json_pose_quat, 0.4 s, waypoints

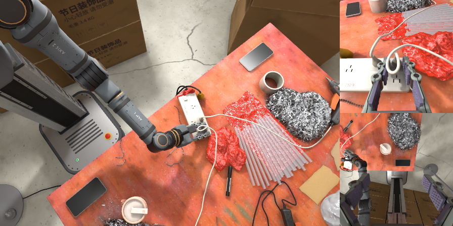R 606 25 568, 0 0 -100, 0 -100 0, 106. L 532 487 51, 26 81 -53, 95 -32 -2, 28. Camera 604 264 1012, -22 16 -96, 63 77 -1
{"right": {"position": [0.606, 0.025, 0.568], "rotation": [0.001, 1.000, 0.000, -0.001], "gripper": 0.106}, "left": {"position": [0.532, 0.487, 0.051], "rotation": [0.290, -0.715, -0.505, -0.386], "gripper": 0.028}}

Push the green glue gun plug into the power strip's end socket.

{"right": {"position": [0.607, 0.026, 0.568]}, "left": {"position": [0.532, 0.486, 0.050], "rotation": [0.292, -0.715, -0.505, -0.385], "gripper": 0.031}}
